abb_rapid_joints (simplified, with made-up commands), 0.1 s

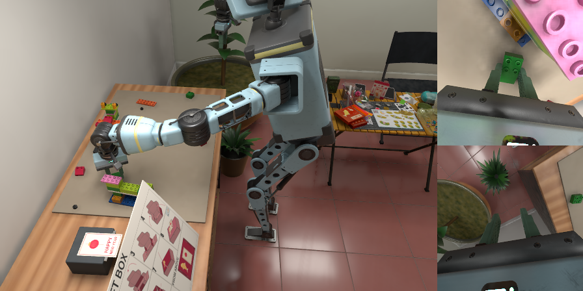R joints 112 70 -71 134 104 -104 77, 338 -297 202, 0 0 -100, 19 98 0, 39. L joints 102 47 -86 43 88 -82 -62, 599 525 27, 0 0 -100, 85 53 0, 31. Torso joints 445. Base. Camera 77 1271 963, 13 -72 -68, -98 -18 1
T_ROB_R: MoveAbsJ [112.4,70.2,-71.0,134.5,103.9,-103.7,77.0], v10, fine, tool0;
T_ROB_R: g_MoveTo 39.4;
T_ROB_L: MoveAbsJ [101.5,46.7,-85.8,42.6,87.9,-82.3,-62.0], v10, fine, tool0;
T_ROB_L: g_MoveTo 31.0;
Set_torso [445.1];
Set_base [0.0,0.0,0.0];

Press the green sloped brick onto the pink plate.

T_ROB_L: g_MoveTo 20.6;
